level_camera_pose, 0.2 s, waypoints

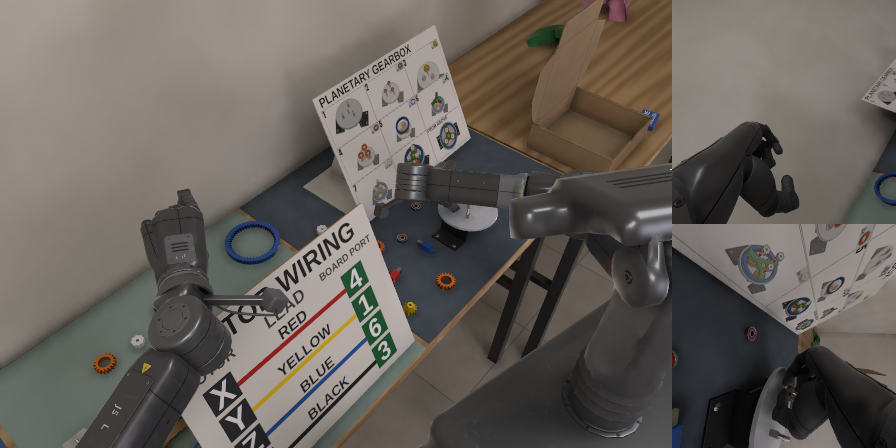R 260 904 946, 69 73 3, -6 1 100, 2, tips 18 34 105, 19 57 106, 6 45 64, -10 43 57, -22 42 52. L -212 613 578, -27 67 69, 12 74 -67, 19, tips 16 -23 106, 17 -71 108, 6 -43 74, -10 -40 66, -21 -39 60. Base. Camera 958, 0 72 70, 100 0 0
R565726486569573503494501600002t500500500i500500500m500500500r500500500l500500500 L447653395473567569512574433019t500500500i500500500m500500500r500500500l500500500 B500500500

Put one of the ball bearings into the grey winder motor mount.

R565726486569573503494501600000t499501500i500499500m500500501 L447653394473567569512574433019t500501501
